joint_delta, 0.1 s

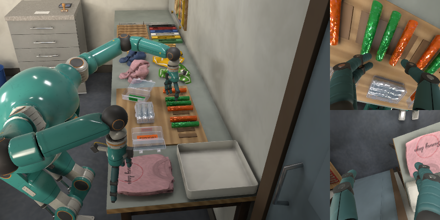R joints 152 98 -103 101 -69 99 122, 475 -380 221, 0 0 -100, 0 100 0, 126, tips 0 -75 146, 12 74 147, -12 74 147. L joints 108 88 -73 89 -80 88 -30, 553 391 90, 1 -3 -100, 56 -83 3, 64, tips 0 45 146, 12 -37 147, -12 -35 147. Torso joints 325. Base. Camera 695 -1035 933, -10 83 -55, 99 14 2

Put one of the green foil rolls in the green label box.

R499500499501500499500500 L507458482402491497286482t500491500i500512500m500510500 T501
